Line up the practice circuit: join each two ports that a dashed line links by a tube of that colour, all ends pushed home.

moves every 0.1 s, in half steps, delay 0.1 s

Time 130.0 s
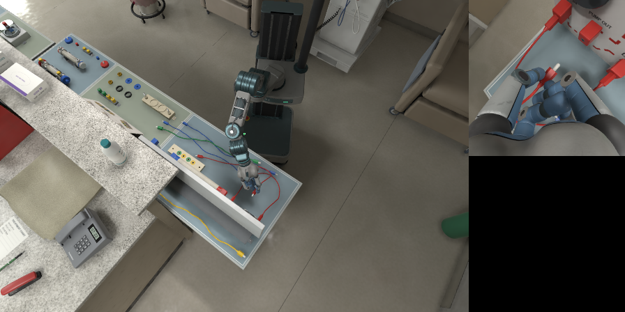C566 R513831352530579446433558547004t500483663i483500625m500506653r523500595e504741444

R471526458500504497500
R477514470
R485504484
hold
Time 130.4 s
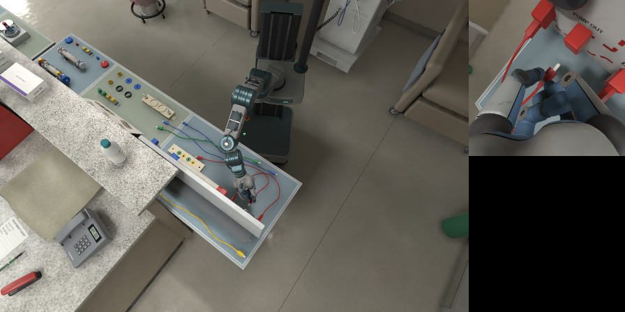C566 R508839343531579447438559551004t500483663i483500625m500506653r523500595e501752436

hold
hold
hold
R499500499
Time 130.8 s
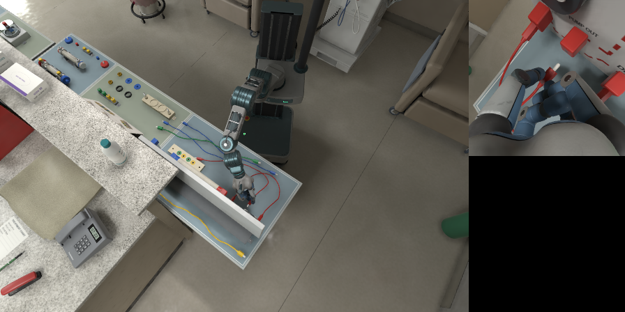C566 R507839342531579447438559551004t500483663i483500625m500506653r523500595e500752436

R497498491
R495498483501500499500
R494498479
R494500479501500499500
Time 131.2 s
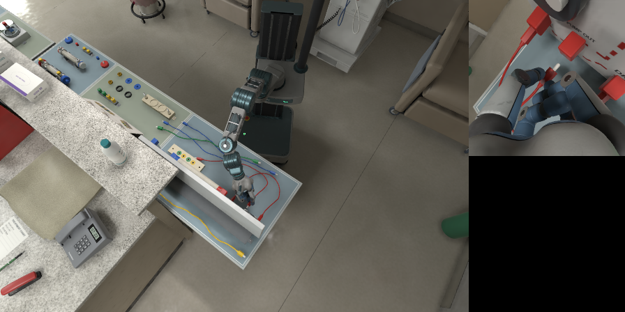C566 R506838340531579447438559551004t500483663i483500625m500506653r523500595e500754435

R493500484
R492500488
R492500491
R495498491
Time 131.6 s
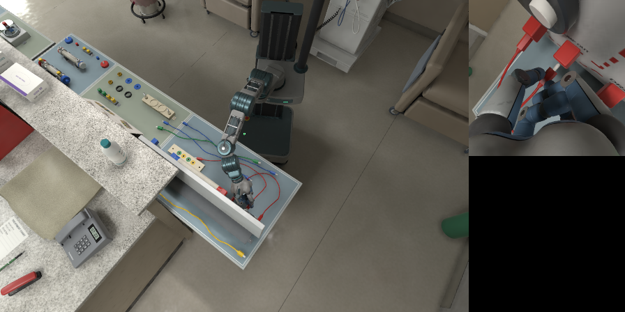C566 R505838337532579447438559552004t500483663i483500625m500506653r523500595e499758433

R497500494
hold
hold
R494498497
R490498493
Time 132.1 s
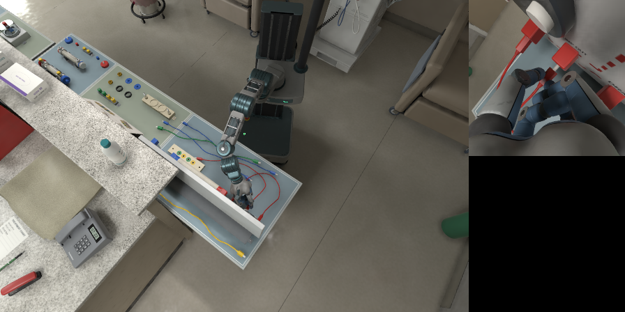C566 R504838336532579448438559551004t500483663i483500625m500506653r523500595e499760432

R489498491
R488498490499502499500
hold
R489498491
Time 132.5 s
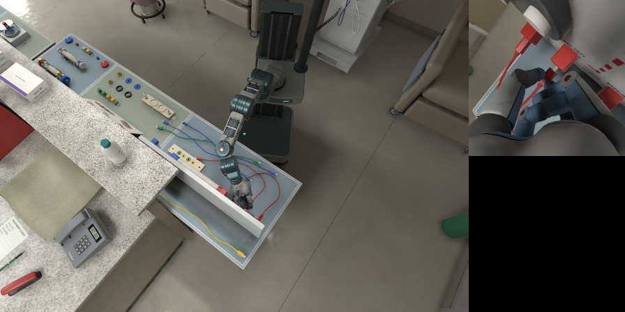C566 R503838335533579448438560552004t500483663i483500625m500507653r523500595e498761432

hold
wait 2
Rt500488499m500509500
hold
Rt500488498
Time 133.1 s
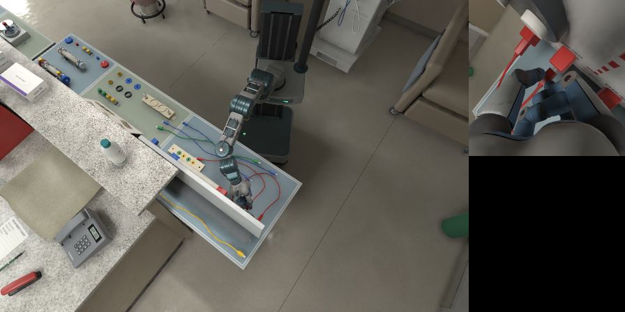C566 R503838335533579448438560551005t500483662i483500625m500507653r523500595e498762431

Rt500488497m500510501
Rt500486497m500514504
Rt500488498m500511504
Rt500493499
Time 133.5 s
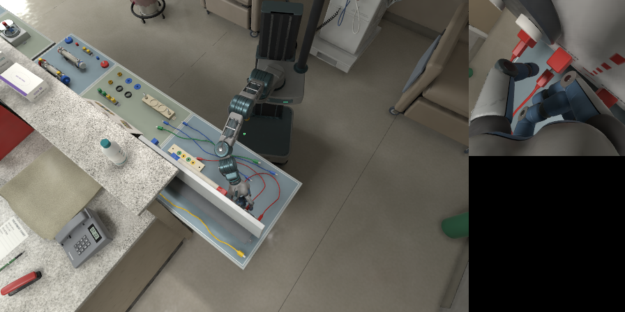C566 R502838334532579447439560552034t500467659i483500625m500519654r523500595e498762431

Rt500499499
Rm500501501
hold
hold
R507500507
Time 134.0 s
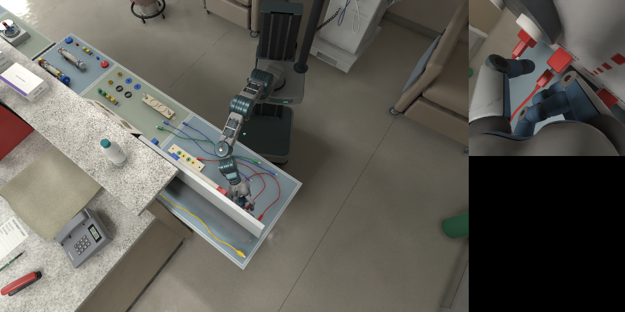C566 R502838334532579447439560552047t500461658i483500625m500527657r523500595e498762431

R512500516499502501500
R518498516497504506500
R517500515497506514500
R515502508495506521500
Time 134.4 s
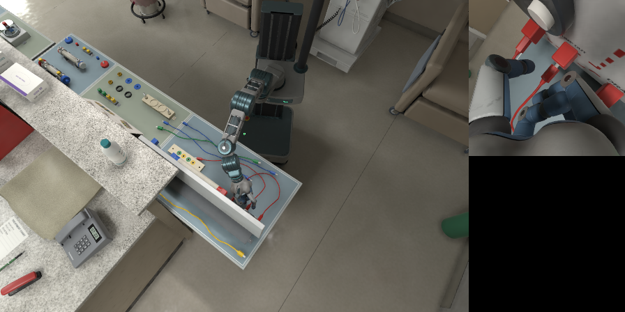C566 R505838337529578445438559552047t500461658i483500625m500527657r523500595e500757433

R513502505494508525500
R511502500494510528500
R510502499494510528500e548472507
R510502499494510525500e542480504
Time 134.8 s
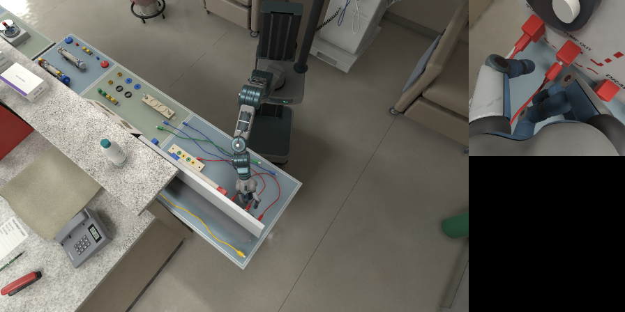C566 R507839337512579440431550553047t500461658i483500625m500527657r523500595e509748435

R506502500495508521500
R503500500497504514500
hold
hold
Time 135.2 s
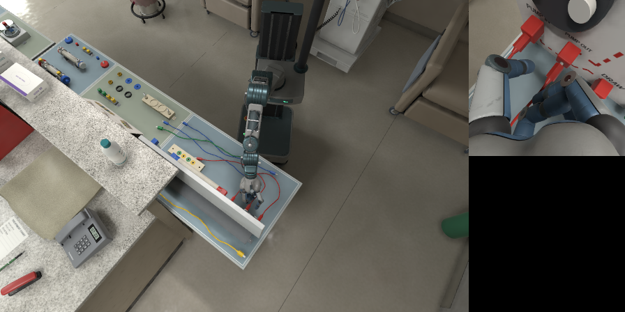C566 R508839337499578438428543554047t500461658i483500625m500527657r523500595e516745435

Rt500511500m500491501
Rt500512504
Rt500512504m500491501
Rt500515501m500490500
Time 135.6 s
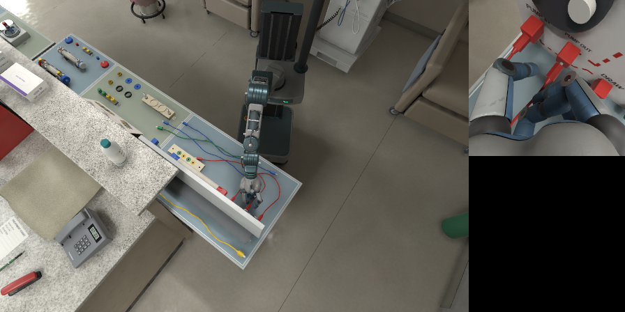C566 R507839337499578438428543554031t500470660i483500625m500520658r523500595e516745435

Rt500521496m500489498
hold
Rm500489496
Rt500509496m500487494
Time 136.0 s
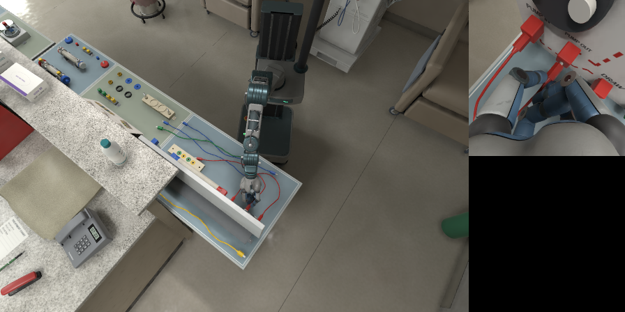C566 R508839337499578438428543554005t500488659i483500625m500512658r523500595e516745435

Rt500511494m500484492
Rt500514492m500482491
Rt500517490m500481489
Rt500519488
Rt500521486
R496498496
R489498491
R485496487500502500500
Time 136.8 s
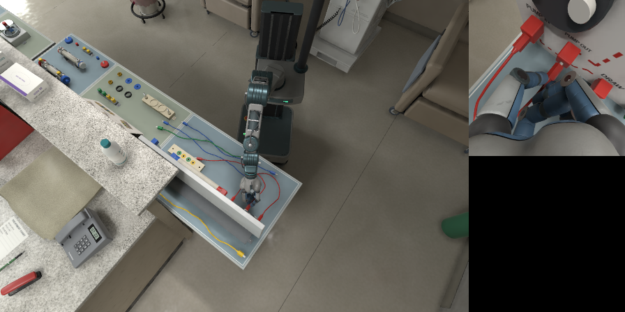C566 R507839337499578438428543554002t500490657i483500625m500511658r523500595e516745435

R482496484t500503499m500493496
R481494482m500489494
R476494481t500503500m500485492
R474494481t500505499m500481489
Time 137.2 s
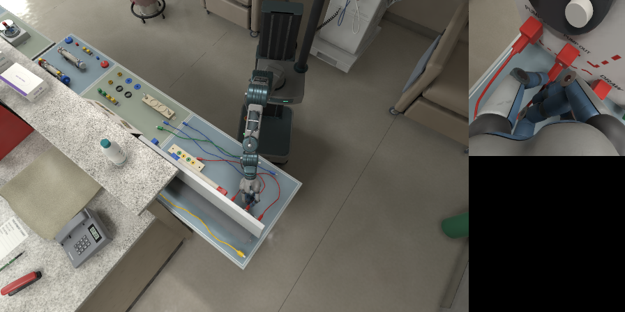C566 R507838337500579439428542555003t500490657i483500625m500512658r523500595e516746435

R471496478t500508498
R471496478t500510496m500481489
R469492479
R467492479t500502497m500495498
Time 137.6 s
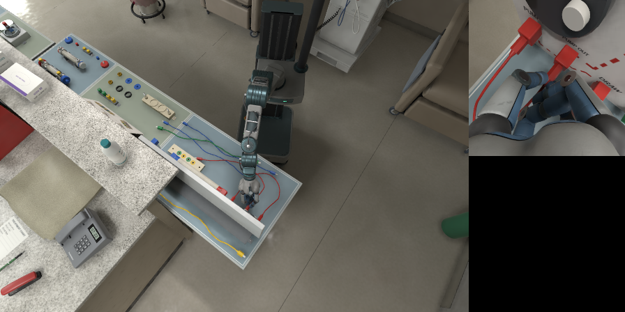C566 R506839336501580439428542555002t500490659i483500625m500511658r523500595e515747434

Rt500504495m500492497
R472492482t500505493m500488495
R483494488t500508492m500486494
R490494493t500512492m500485493
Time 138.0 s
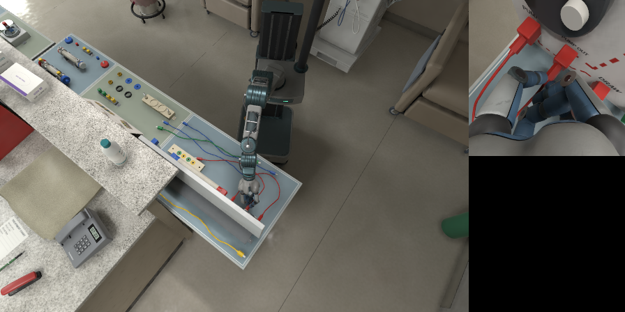C566 R506839336500580440428542555002t500488656i483500625m500510657r523500595e514747434

R497494497t500515494m500484492
R500496497
hold
R497500497
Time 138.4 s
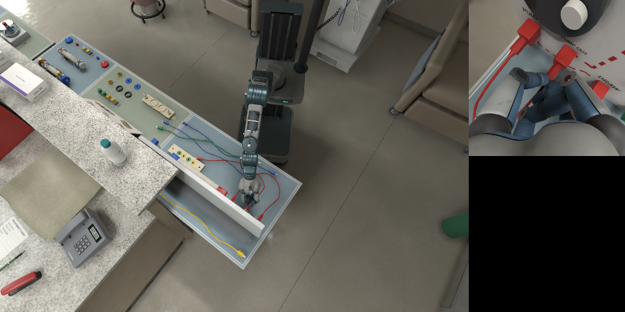C566 R506838336499579438428543555000t500492656i483500625m500511659r523500595e515746435

R497500497
Rt500500501m500494496
Rt500489503m500509500
Rt500488498
Rt500488498m500509500
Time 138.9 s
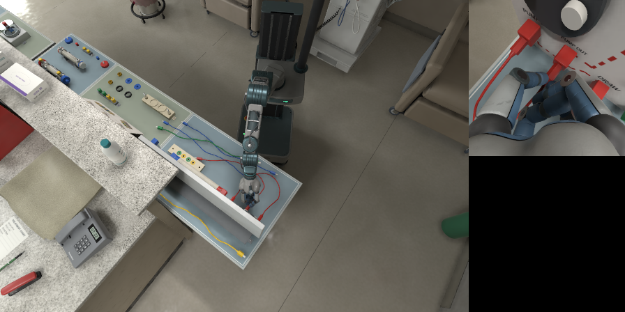C566 R506838336499578438428543555007t500487658i483500625m500514658r523500595e516745435

Rt500488497m500509500
Rt500480501m500509499
R499502501t500481503m500510500
Rt500488503m500507500
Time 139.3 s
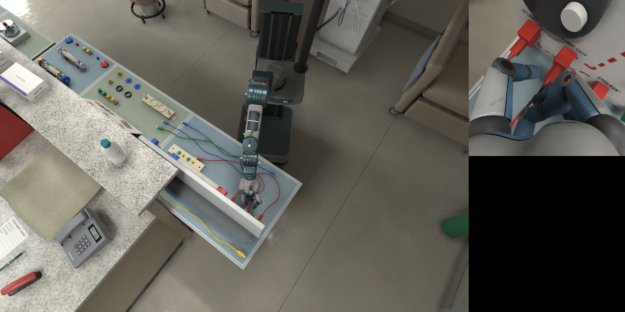C566 R506838336499578438428543555037t500468656i483500625m500525658r523500595e516746435

Rt500496501m500504500
hold
hold
R504484513
R508470529
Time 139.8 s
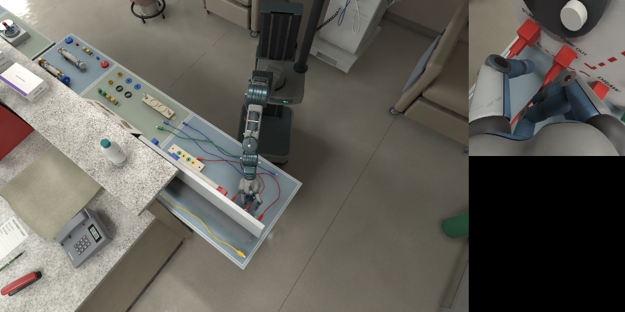C566 R506838336499578438428543555050t500461657i483500625m500530658r523500595e516746435

R516456546
R521456560500502500500
R513466578500510500500
R496480592500518500500
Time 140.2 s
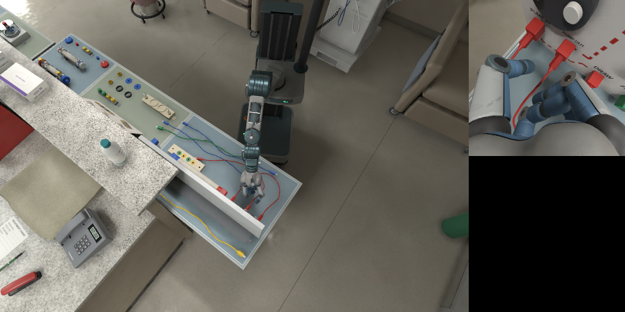C566 R509831344498578437429543555050t500461657i483500625m500530658r523500595e517737443

R465500591499528501500
R442516585499534501500
R430524580499538501500
R428524579499538501500
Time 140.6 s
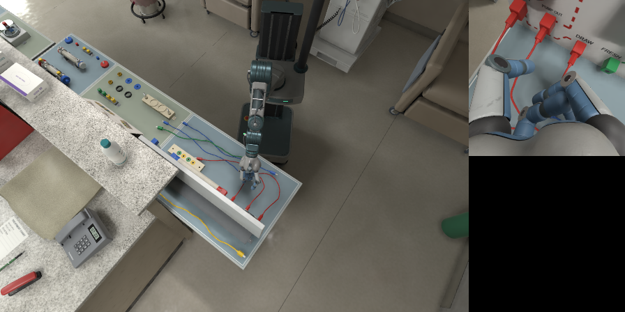C566 R503830363487577437439544566050t500461657i483500625m500530658r523500595e519729454

R431524579499538501500
R430524577499538501500
R428524579500540503500
R428524579500540503500
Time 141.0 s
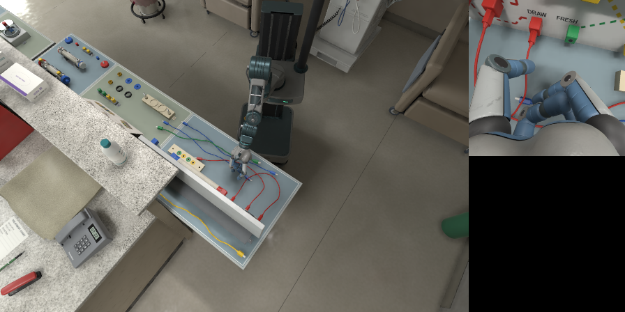C566 R487835379470576442459545580050t500461657i483500625m500530658r523500595e518727457

R430524577499538501500
R429524576499538501500
R427524577499538501500
R430524577499538501500
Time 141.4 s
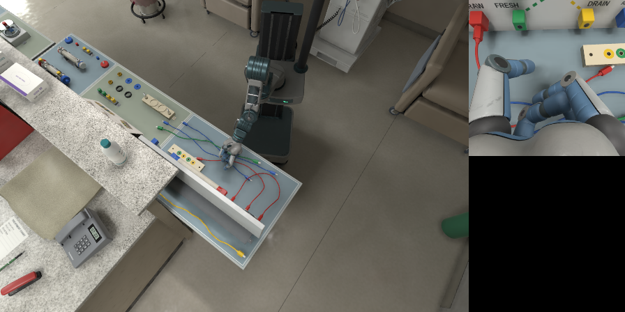C566 R472839396454575452482545587050t500461657i483500625m500530658r523500595e516727457

R430524577499538501500
R433528574500538503500
R443532562500532503500
R456534547499524501500
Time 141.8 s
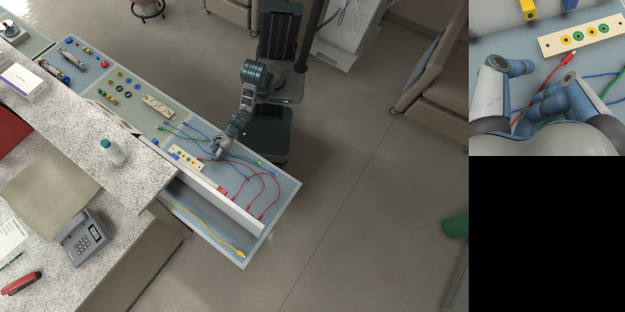C566 R457845412442574465506547588050t500461657i483500625m500530658r523500595e511730453

R474534528499514501500
R488530514
R496520504501502501500
hold
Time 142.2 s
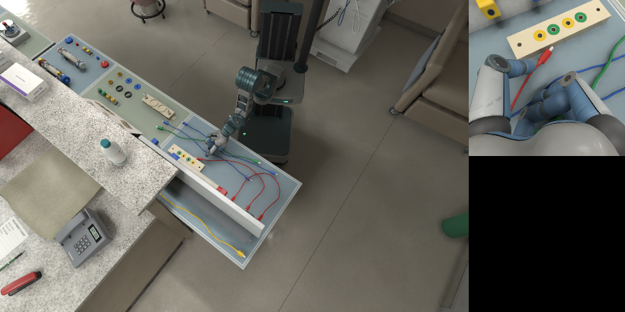C566 R450852419438573471516547587050t500461657i483500625m500530658r523500595e506736448

R500500500
hold
hold
Rm500491501
Rm500482493
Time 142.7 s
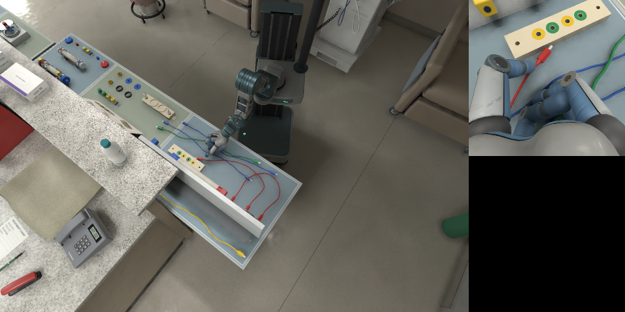C566 R450853419438573472516547587050t500461657i483500625m500530658r523500595e506737447

Rm500481492
Rm500481491
Rm500484492
Rm500486493
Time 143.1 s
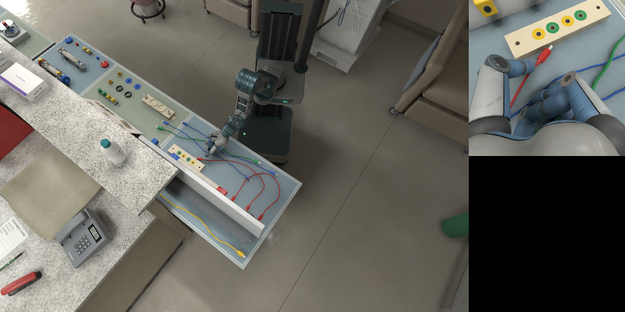C566 R450853419438573472516547587031t500461657i483500625m500511652r523500595e506737447

Rm500487493
Rm500489494
hold
hold
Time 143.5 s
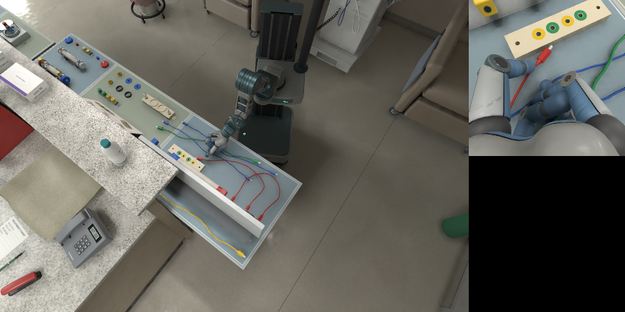C566 R450853419438573472516547587017t500461657i483500625m500497645r523500595e506737447

R484502501504498499500
R466502502511496497500
R453504503516494496500
R452506501516494496500
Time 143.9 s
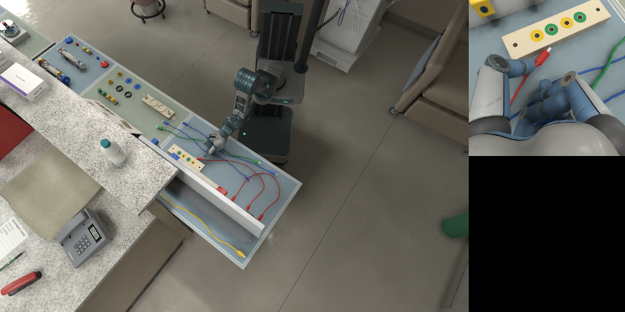C566 R447853419439574474515544589016t500461657i483500625m500496645r523500595e504737448

R463516502513496496500
R476522501509496497500
R490522501
R499516501
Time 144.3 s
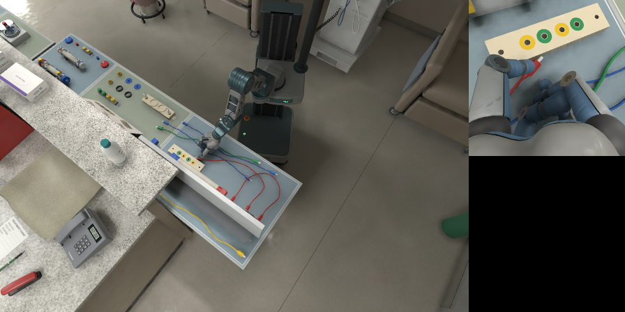C566 R439856419441578479513535593016t500461657i483500625m500496645r523500595e497739449

R504508499
R511502497
R520500495
R528500495
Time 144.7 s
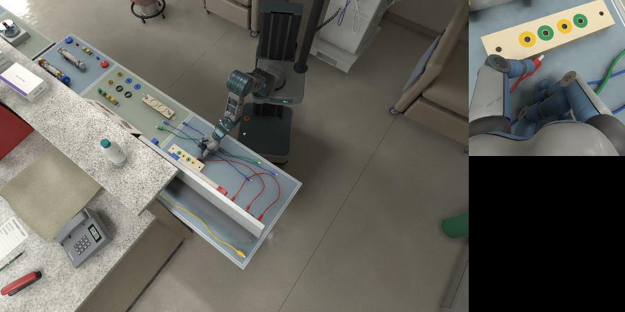C566 R440858419441578479512535593016t500461657i483500625m500496645r523500595e497740448

R533500494
R534500492
R529500492
R523498495
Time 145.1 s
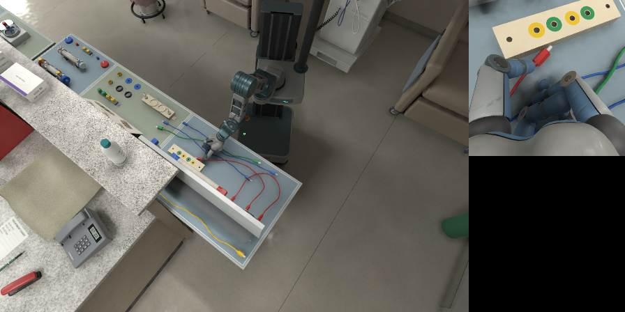C566 R446858418441578479512535593016t500461657i483500625m500496645r523500595e502740445

R511490497
R506480500
R513474502496502501500
R525476501491506503500e539484507
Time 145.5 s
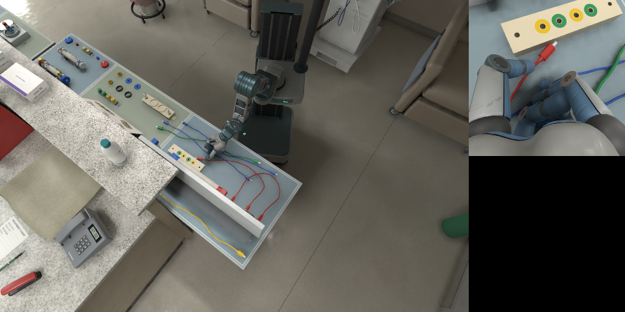C566 R449856417441578479512535593016t500461657i483500625m500496645r523500595e505738445

R540484498489508503500e547492497
R548492499486508502500e545498493
R541496500486506502500e538502491
R533498500489506503500e533504491
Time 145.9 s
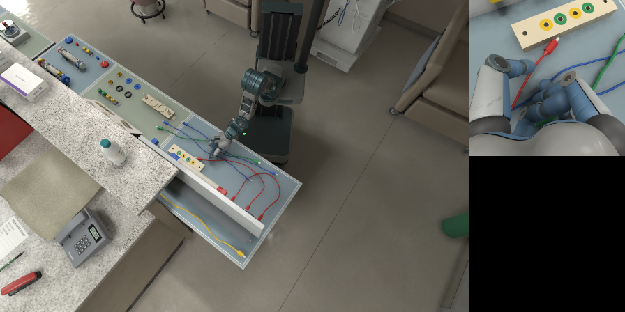C566 R456853417439575475516542589016t500461657i483500625m500496645r523500595e513736446

R521500499e520502495
R506500500
hold
hold
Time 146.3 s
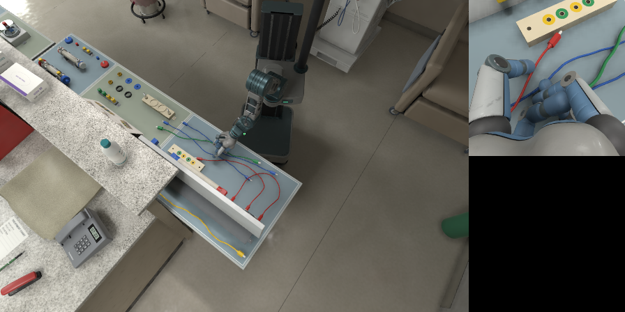C566 R461852417438573473518547586016t500461657i483500625m500496645r523500595e518736445

hold
R497500500
R493500501
R490500501501500499500
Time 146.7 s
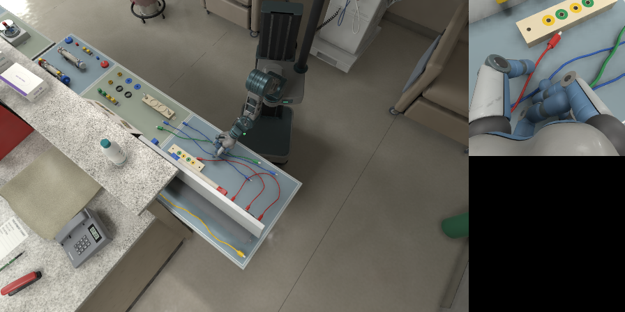C566 R460852417438573473518547587016t500461657i483500625m500496645r523500595e517736445

R487500501
R487500501503500500500
R489500503
R489500500503500500500
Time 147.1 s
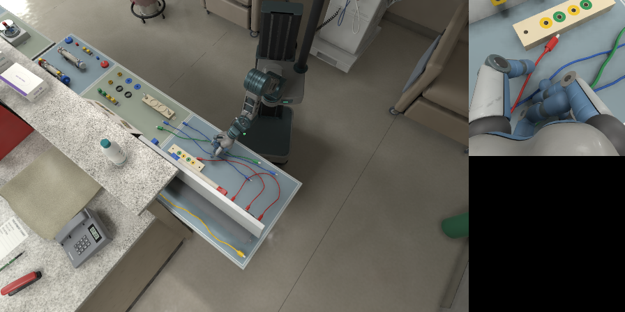C566 R458852418438574474518545587016t500461657i483500625m500496645r523500595e516736446

R489500500
R487500501501500499500
R489500503
R487500501503500500500
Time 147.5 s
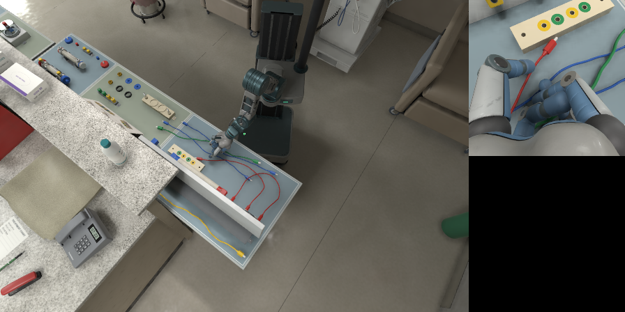C566 R455852418438575475518544588016t500461657i483500625m500496645r523500595e514736446

R489500500e498500504
R487498501503498500500e500502508
R489498503
R489500503501500499500
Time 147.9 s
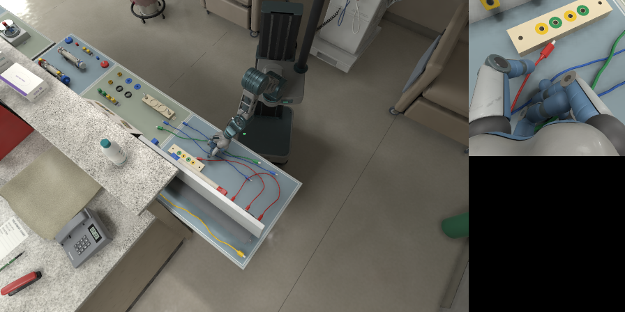C566 R453852418438575476518543589016t500461657i483500625m500496645r523500595e513736447

R489502503
R487500501503500500500
R487500501
R487500501503500500500
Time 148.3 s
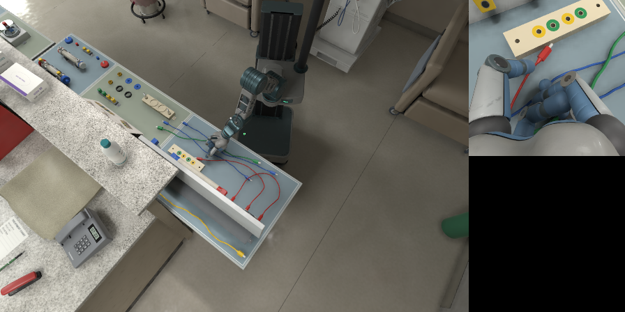C566 R450852418438576477518541589016t500461657i483500625m500496645r523500595e512737448

R489500503
R489500503501500499500
R489500503
R487500501503500500500
